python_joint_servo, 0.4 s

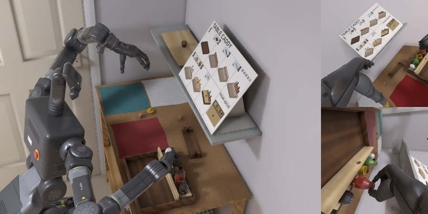R joints 85 111 -65 124 121 -36 -88, 443 -412 130, 74 -20 -64, 26 97 1, 9, tips 16 29 124, 16 60 125, 7 45 63, -10 42 56, -22 42 51. L joints 137 26 -65 96 -88 84 -137, 450 -11 392, 21 -16 -97, -77 58 -26, 96, tips 15 12 123, 21 -106 124, 4 -106 125, -13 -107 122, -28 -104 102. Torso joints 146. Base. Camera -270 -1378 1468, 41 65 -64, 86 -52 2
right.servo_j([1.475, 1.929, -1.140, 2.170, 2.104, -0.621, -1.534])
right.gripper.move(0.009)
right.move_thumb(0.016, 0.029, 0.124)
right.move_index(0.016, 0.060, 0.125)
right.move_middle(0.007, 0.045, 0.063)
right.move_ring(-0.010, 0.042, 0.056)
right.move_little(-0.022, 0.042, 0.051)
left.servo_j([2.392, 0.446, -1.140, 1.676, -1.533, 1.470, -2.385])
left.gripper.move(0.096)
left.move_thumb(0.015, 0.012, 0.123)
left.move_index(0.021, -0.106, 0.124)
left.move_middle(0.004, -0.106, 0.125)
left.move_ring(-0.013, -0.107, 0.122)
left.move_little(-0.028, -0.104, 0.102)
torso.move(0.146)
base.move(0.000, 0.000, 0.000)

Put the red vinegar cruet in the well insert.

right.servo_j([1.470, 1.931, -1.176, 2.176, 2.104, -0.589, -1.560])
right.gripper.move(0.000)
right.move_thumb(0.018, 0.053, 0.116)
right.move_index(0.020, 0.039, 0.117)
base.move(0.000, 0.000, 0.001)
